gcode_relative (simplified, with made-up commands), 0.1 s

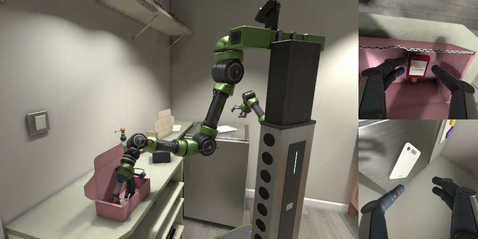R 527 -267 210, 87 -1 -49, 40 61 68, 57, tips 0 -37 145, 12 36 146, -12 37 146. L 26 772 39, -7 15 -99, -70 70 15, 54, tips 0 36 145, 12 -35 147, -12 -36 147. Base. Camera -726 895 540, 87 -44 -23, -45 -89 0

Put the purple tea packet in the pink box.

T1 G91 G1 X0.0 Y0.0 Z0.0 A0.0 B0.0 C0.0 S57.3
T2 G91 G1 X8.9 Y-4.0 Z24.6 A1.3 B0.0 C-0.2 S56.1
T2 M100 (thumb) 0.0 2.6 0.0
T2 M100 (index) 0.0 -2.1 0.0
T2 M100 (middle) 0.0 -2.2 0.0
